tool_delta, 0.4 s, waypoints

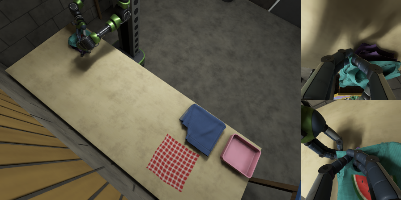R -495 1011 893, -9 64 -76, -88 30 36, 0, tips 0 -4 145, 12 -1 146, -12 3 148. L -452 1060 829, -6 93 36, -99 -11 13, 0, tips 0 4 146, 12 -3 147, -12 -5 147. Base. Camera 1113, 8 93 35, 100 -8 0

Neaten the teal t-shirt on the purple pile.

R500500500t500523486i500483490m500478488 L499511493497495521500t500487494i500511495m500510496 B500500500
